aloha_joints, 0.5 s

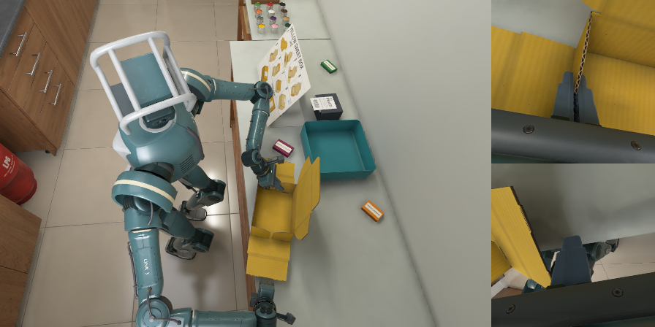R joints 55 66 -59 81 108 -81 6, 464 -353 46, -2 52 -85, 3 -85 -52, 0. L joints 69 30 -95 118 23 -80 101, 470 51 35, 68 -10 -73, 4 -99 16, 2. Torso joints 349. Base. Camera 366 -499 1142, -5 49 -87, 98 20 6
[1.198, 0.529, -1.662, 2.058, 0.395, -1.404, 1.767, 0.02, 0.957, 1.149, -1.038, 1.414, 1.890, -1.421, 0.107, 0.00, 0.349, 0.000, 0.000, 0.000]

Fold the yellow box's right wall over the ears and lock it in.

[1.202, 0.518, -1.667, 2.052, 0.397, -1.422, 1.760, 0.00, 0.835, 1.089, -1.023, 1.379, 2.122, -1.305, -0.005, 0.00, 0.349, 0.000, 0.000, 0.000]
